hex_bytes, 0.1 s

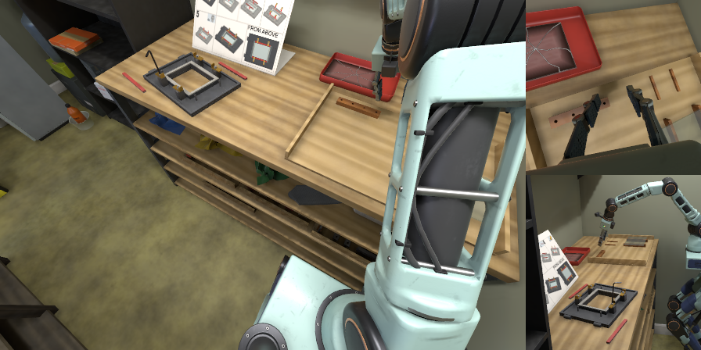R 392 423 550, 43 89 13, 78 -29 -56, 60. Base. Head 30 58. Camera 1392, 0 85 53, 100 0 0

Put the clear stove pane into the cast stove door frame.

6E287B7CD6A37AC79190B800800800800800
